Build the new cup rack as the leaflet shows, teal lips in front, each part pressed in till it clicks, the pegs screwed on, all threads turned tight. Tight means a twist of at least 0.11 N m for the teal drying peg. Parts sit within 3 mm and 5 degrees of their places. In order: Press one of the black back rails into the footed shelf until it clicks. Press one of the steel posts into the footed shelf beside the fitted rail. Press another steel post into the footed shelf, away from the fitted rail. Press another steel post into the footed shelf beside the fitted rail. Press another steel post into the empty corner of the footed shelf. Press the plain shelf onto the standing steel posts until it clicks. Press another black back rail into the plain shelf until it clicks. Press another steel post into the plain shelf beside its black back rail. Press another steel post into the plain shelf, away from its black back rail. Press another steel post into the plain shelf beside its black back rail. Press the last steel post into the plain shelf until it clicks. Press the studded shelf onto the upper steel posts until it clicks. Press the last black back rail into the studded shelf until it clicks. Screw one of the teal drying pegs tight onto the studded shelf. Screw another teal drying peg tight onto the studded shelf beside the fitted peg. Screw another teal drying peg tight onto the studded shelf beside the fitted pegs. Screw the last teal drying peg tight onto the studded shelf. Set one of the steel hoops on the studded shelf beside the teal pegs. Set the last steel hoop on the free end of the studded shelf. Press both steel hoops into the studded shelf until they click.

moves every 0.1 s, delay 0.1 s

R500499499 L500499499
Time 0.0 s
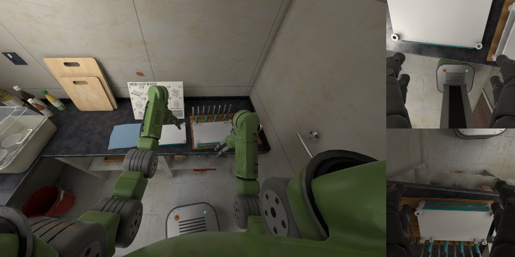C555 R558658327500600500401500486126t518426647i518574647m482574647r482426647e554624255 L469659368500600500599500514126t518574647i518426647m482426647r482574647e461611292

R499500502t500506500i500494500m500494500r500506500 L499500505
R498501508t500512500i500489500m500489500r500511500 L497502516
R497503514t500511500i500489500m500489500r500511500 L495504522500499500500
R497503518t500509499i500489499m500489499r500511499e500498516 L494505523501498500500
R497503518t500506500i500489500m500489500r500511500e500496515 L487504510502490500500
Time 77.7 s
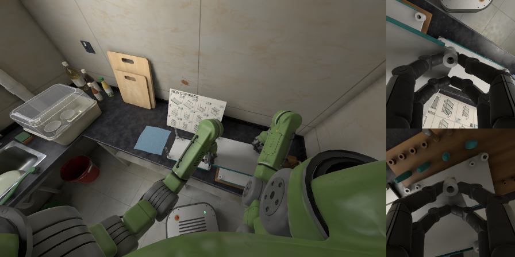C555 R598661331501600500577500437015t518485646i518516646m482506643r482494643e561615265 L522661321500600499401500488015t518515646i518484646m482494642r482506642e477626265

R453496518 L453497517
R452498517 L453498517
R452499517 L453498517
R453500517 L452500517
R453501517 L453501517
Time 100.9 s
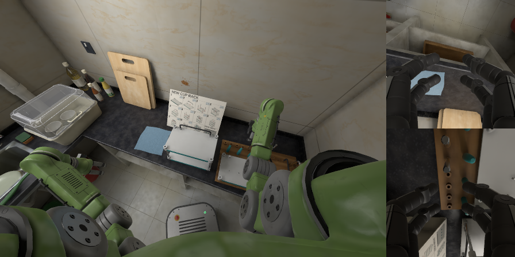C555 R601670356499600499470498404034t518475646i518525647m482525647r482475647e570622288 L386662306502597522401500512032t518524647i518476647m482477647r482524646e442624247

R505500499
hold
hold
hold
hold
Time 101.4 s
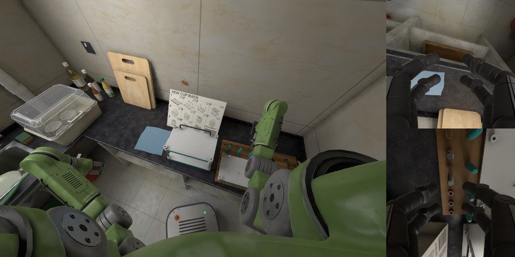C555 R605671356500600499471499404034t518475646i518525647m482525647r482475647e572622289 L386662306502597522401500512032t518524647i518476647m482477647r482524646e443624247

R500499499
R499498499
hold
hold
hold
R499507499t500504501i500494500m500494500r500506500
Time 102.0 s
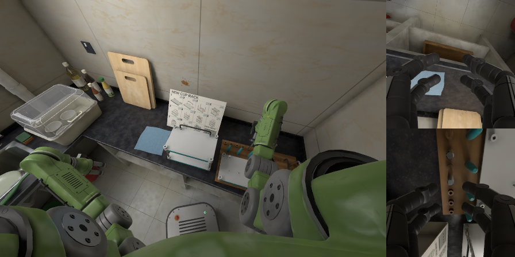C555 R605671356500600499471499404034t518475646i518525647m482525647r482475647e572622288 L386662306502597522401500512032t518524647i518476647m482477647r482524646e442624247

R499514499501500500500t500504501
R499516499t500505500i500494500m500494500
R500514499t500506500i500494500m500494500r500506500
R500513499t500506500i500494500m500494500r500506500
R500511499t500506500i500494500m500494500r500506500
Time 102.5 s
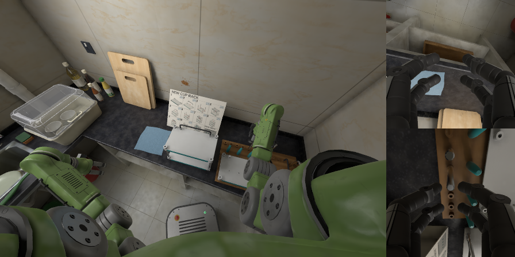C555 R604678356500600499470499404020t518482647i518518647m482518647r482482647e571625288 L386662306502597522401500512032t518524647i518476647m482477647r482524646e442624247

R500506499t500506500i500494500m500494500r500506500
Ri500497499m500497499r500503499
Rt500505498i500493497m500493497r500507497
Rt500508496i500488495m500489495r500511495
Rt500510495i500484493m500486494r500514494
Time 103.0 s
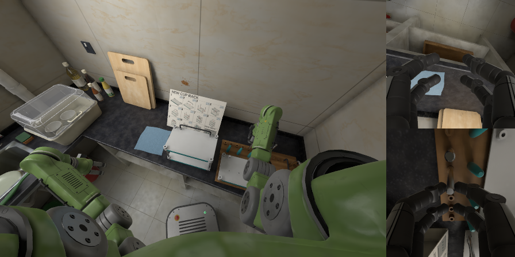C555 R605680356500600500471500404009t518488647i518512647m482509645r482491645e571626287 L386662306502597522401500512032t518524647i518476647m482477647r482524646e442624247

hold
Rt500510496
hold
R500498499t500509496i500486494
R500494499i500487495m500493497r500507497
R500489499t500508497r500506498
R500484499t500507497i500488496m500494498
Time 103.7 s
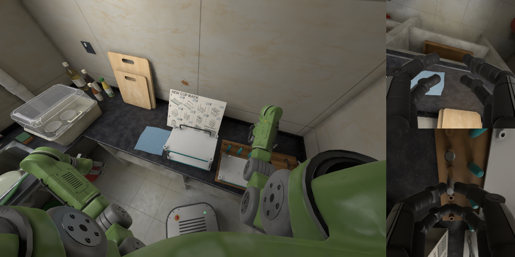C555 R604679356500600500471500404007t518489646i518511646m482506644r482494644e571626287 L386662306502597522401500512032t518524647i518476647m482477647r482524646e442624247

R497481500i500489496r500506498
R486481502m500495498r500505498
R471481505
R455479509
R443477513
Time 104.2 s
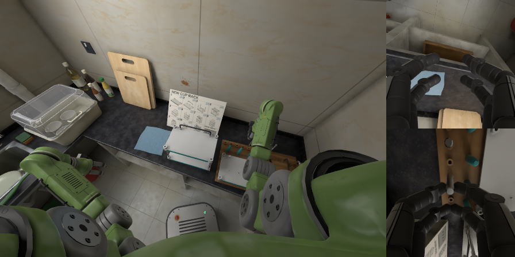C555 R599671357500600500471500404007t518488646i518511647m482506645r482494645e569623288 L386662306502597522401500512032t518524647i518476647m482477647r482524646e442624247

R437477514t500507497i500490496
R437477514
R437478514
R437479515e479483515 Le500501500
R438479515
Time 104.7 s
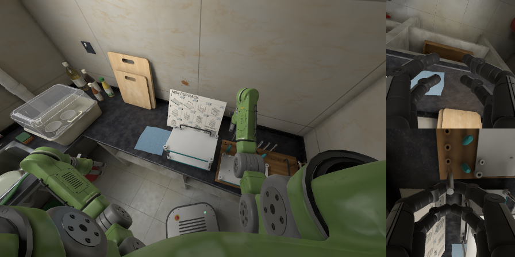C555 R568659365501600500471500404007t518488646i518511647m482506645r482494645e559619292 L386662306502598522401500512032t518524647i518476647m482477647r482524646e443624247

R438479516
R438480515
R437479515
R437479515
R438480515
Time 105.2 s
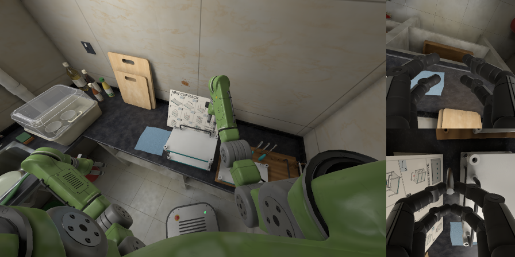C555 R535649374501600499471500404007t518488646i518511647m482506645r482494645e546610302 L386663306502598522401500512032t518524647i518476647m482477647r482524646e443625247

R438480514
R437481513e467473521 Le499501501
R436483509
R436484505
R439487499
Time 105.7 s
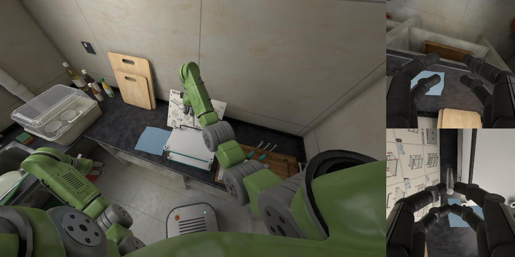C555 R501640382501600499471499404007t518488646i518511647m482506645r482494645e529598313 L386663306502597522401500512032t518524647i518476647m482477647r482524646e443625247

R444490494
R458495491
R472497492
R488499495
R498499498
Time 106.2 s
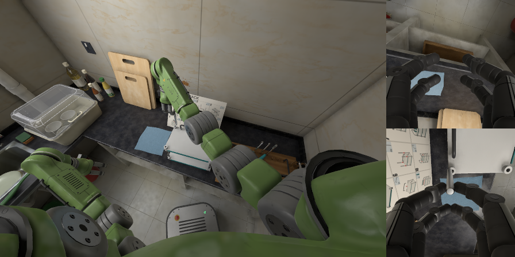C555 R476636380501600499470500404007t518488646i518511647m482506645r482494645e515589316 L386663306502597522401500512032t518524647i518476647m482477647r482524646e444625247

hold
R502499499
hold
hold
R502499498
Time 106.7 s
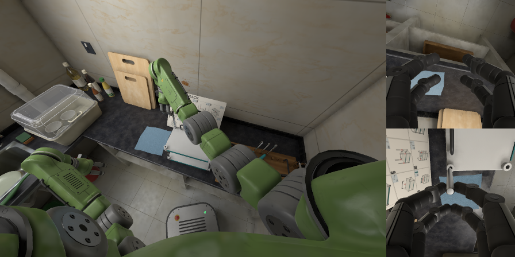C555 R474636380500600500471500404007t518488646i518511647m482506645r482494645e514589316 L386663306502597522401500512032t518524647i518476647m482477647r482524646e443625247

R503498498
hold
hold
hold
hold
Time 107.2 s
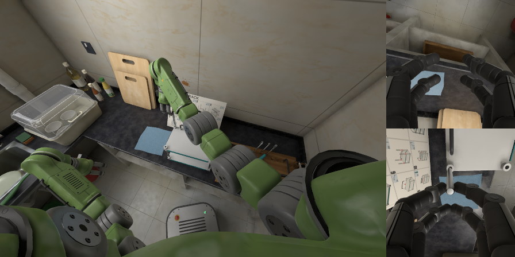C555 R475636380500600500471500404007t518488646i518511647m482506645r482494645e514590316 L386663306502597522401500512032t518524647i518476647m482477647r482524646e443625247

R501502498499501500500
R501504498
R501505498
R501505498
R501507498
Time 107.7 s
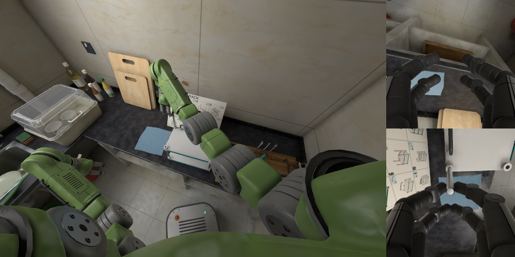C555 R474638380500600499470499405007t518488646i518511647m482506645r482494645e514590316 L386663306502597522401500512032t518524647i518476647m482477647r482524646e443625247

R502507499
R502507499
R502505499500500501500
R501503498
hold
